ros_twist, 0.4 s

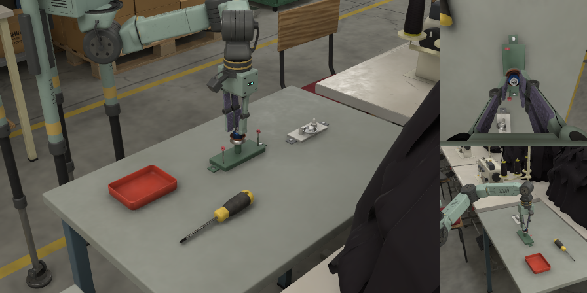R 731 -168 93, 0 0 -100, -93 38 0, 21. Base. Camera 1233 -1251 725, -39 77 -50, 90 44 -2

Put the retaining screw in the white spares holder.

twist: {linear: {x: 0.000, y: 0.000, z: 0.000}, angular: {x: 0.00, y: 0.00, z: -0.01}}
gripper: {position: 0.009}
cmd_vel: {linear: {x: 0.000, y: 0.000}, angular: {z: 0.000}}
